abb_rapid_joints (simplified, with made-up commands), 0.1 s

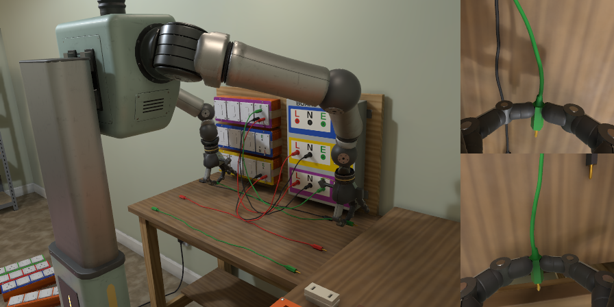R joints 68 46 -101 72 -56 -9 115, 568 -358 53, 9 0 -100, 100 0 9, 6, tips 0 -14 129, 23 97 134, 0 10 131, -23 97 134. L joints 75 33 -113 74 -52 -8 132, 579 249 47, 11 0 -99, -99 0 -11, 6, tips 0 14 129, 23 -99 132, 0 -10 130, -23 -98 134. Torso joints 893. Base. Camera -456 -908 626, 67 69 -28, 70 -71 -6
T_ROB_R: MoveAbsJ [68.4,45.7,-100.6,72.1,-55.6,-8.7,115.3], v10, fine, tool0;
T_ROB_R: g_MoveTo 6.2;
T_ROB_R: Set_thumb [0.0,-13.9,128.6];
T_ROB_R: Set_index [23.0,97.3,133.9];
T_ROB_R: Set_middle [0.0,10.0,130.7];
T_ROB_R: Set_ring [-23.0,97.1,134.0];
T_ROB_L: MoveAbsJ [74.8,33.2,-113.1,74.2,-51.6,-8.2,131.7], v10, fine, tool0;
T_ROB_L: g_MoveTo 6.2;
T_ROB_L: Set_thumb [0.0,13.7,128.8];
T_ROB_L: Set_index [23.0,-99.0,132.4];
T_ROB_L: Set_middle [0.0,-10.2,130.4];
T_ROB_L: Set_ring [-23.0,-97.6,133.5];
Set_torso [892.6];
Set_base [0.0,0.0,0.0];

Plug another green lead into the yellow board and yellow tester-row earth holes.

T_ROB_R: MoveAbsJ [72.1,48.8,-102.0,78.4,-56.8,-8.6,109.1], v300, fine, tool0;
T_ROB_R: g_MoveTo 0.0;
T_ROB_R: Set_thumb [0.0,-7.4,125.6];
T_ROB_R: Set_index [23.0,98.5,133.2];
T_ROB_R: Set_middle [0.0,-0.4,125.2];
T_ROB_R: Set_ring [-23.0,96.4,133.8];
T_ROB_L: MoveAbsJ [77.5,35.6,-114.4,80.6,-50.6,-9.1,125.8], v300, fine, tool0;
T_ROB_L: g_MoveTo 0.0;
T_ROB_L: Set_thumb [0.0,7.3,125.2];
T_ROB_L: Set_index [23.0,-98.8,132.8];
T_ROB_L: Set_middle [0.0,0.3,124.9];
T_ROB_L: Set_ring [-23.0,-96.8,134.3];
